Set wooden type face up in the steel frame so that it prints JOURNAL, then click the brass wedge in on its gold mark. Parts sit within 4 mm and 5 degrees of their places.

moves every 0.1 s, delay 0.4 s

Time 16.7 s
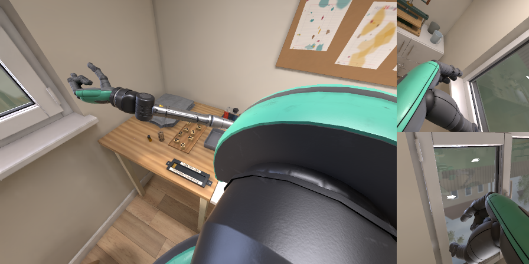C543 R417550362446453570416537460026t515518624i515575626m506543574r490540566l479539560e545578334 L367497192411523539536486592096t515512623i521394624m504394625r487393622l472396602e425528126 E448542

R527545526462519504500
R530540527464522505500
R532531527465525505500
R534517525467528506500
R537507524469531507500
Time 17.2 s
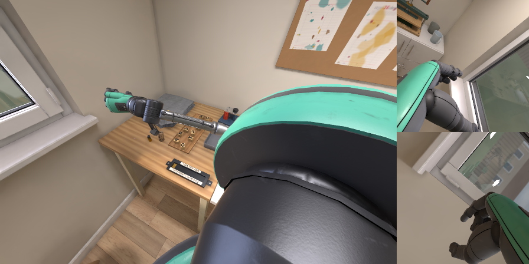C543 R430578377470515594405504469026t515518624i515575626m506543574r490540566l479539560e548584328 L367497192411523539536486592096t515512623i521394624m504394625r487393622l472396602e424528126 E448542

R540503523472533507500
R542505522475535508500
R544510520477537508500
R545519518480538508500
R546531517484539507500
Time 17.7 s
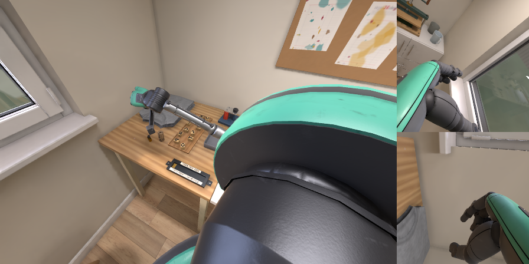C543 R450589390511567574404488524026t515518624i515575626m506543574r490540566l479539560e543589324 L367497192411523539536486592096t515512623i521394624m504394625r487393622l472396602e424528126 E448542

R545542515488538506500e496509490
R542548512491536505500
R539550510493534504500
R534548508496530503500
R529543507498525502500
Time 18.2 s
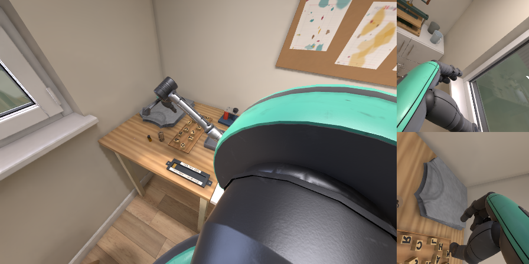C543 R475603397534589529444494583026t515518624i515575626m506543574r490540566l479539560e537594320 L367497192411524539536486592096t515512623i521394624m504394625r487393622l472396602e425528126 E448542

R524536506499521501500
R519529505499517501500
R513521503500512500500
R508514501500507500500
R504506500
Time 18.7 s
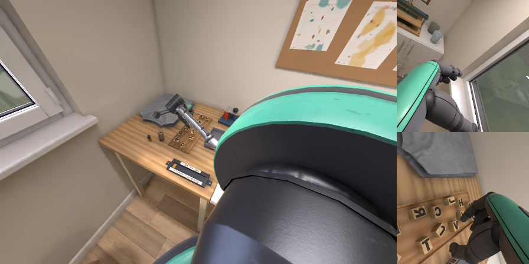C543 R492627400536593503493500600026t515518624i515575626m506543574r490540566l479539560e535598314 L367497192411523539536486592096t515512623i521394624m504394625r487393622l472396602e424528127 E448542

hold
hold
hold
hold
R499503504
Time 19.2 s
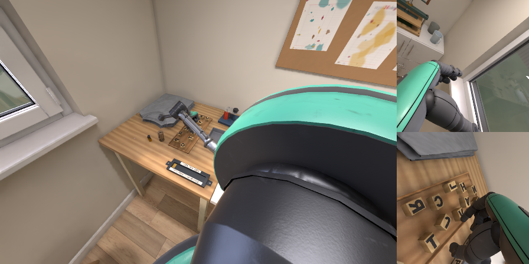C543 R496634401535594498505500600026t515518624i515575626m506543574r490540566l479539560e534599313 L367497192411523539536486592096t515512623i521394624m504394625r487393622l472396602e424528127 E448542

R499506508
R498509511
R498511511
R499514509
R499515506
R499513502
R500510500t500502500i500497500
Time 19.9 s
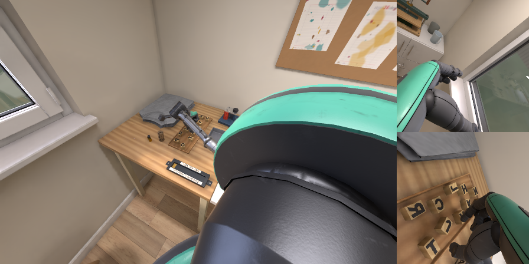C543 R495636405536593498505500600026t515518624i515575626m506543574r490540566l479539560e532597315 L367497192411523539536486592096t515512623i521394624m504394625r487393622l472396602e424528127 E448542

R500508499t500508500i500494500
R500507499t500506501
R500505500t500504500i500494499
Rt500504500i500495500
R500501500t500503499i500496499r500500499l500500499
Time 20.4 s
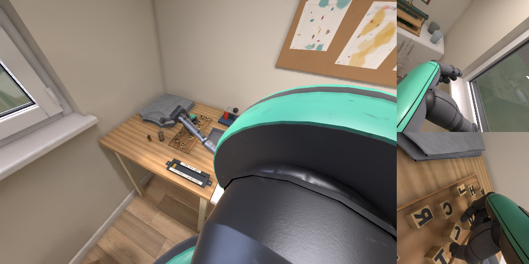C543 R495643407536593498505500600024t515520624i515574626m506543574r490540566l479539560e530597316 L367497192411523539536486592096t515512623i521394624m504394625r487393622l472396602e424528127 E448542

Rt500508498i500492498m500500498r500500498l500500498
Rt501512497i502488497m500500497r500500497l501500497
Rt501512497m500500497r500500497
R500498500t501512497i502488497m500500497r500500497l501501497
R500489500m500500497r500500497
R501480500500499500500m500500497r500500497l500500498
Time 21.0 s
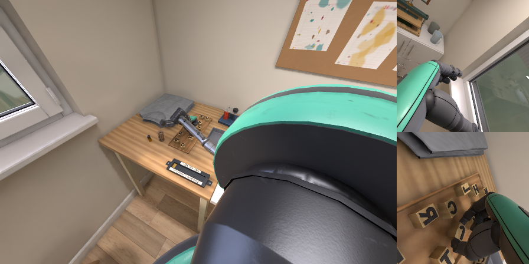C543 R495645407536593498505500600014t515526624i515567625m506543573r490540565l478539558e530597315 L367497192411523539536486592096t515512623i521394624m504394625r487393622l472396602e424528127 E448542

R501476498500497500500m500500497r500500497l500500498
R502478493500493500500
R504486486500486500500m500500497r500501497l500501498
R506494478501478500500e540507484
R507498469501469500500m500500497l500501498
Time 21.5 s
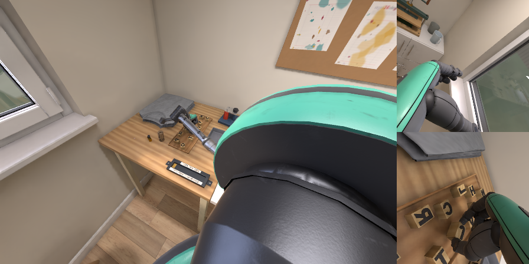C543 R495640406535593499504500600013t515527624i516567625m506543568r490540560l479540555e532597315 L367497192411523539536486592096t515512623i521394624m504394625r487393622l472396602e424528126 E448542

R509498462500462500500
R510498459500458500500i501488497m500501498r499501499l500501499
R509498459500457500500
R509498459500458500500
R509498460500458500500m500501500r500502499
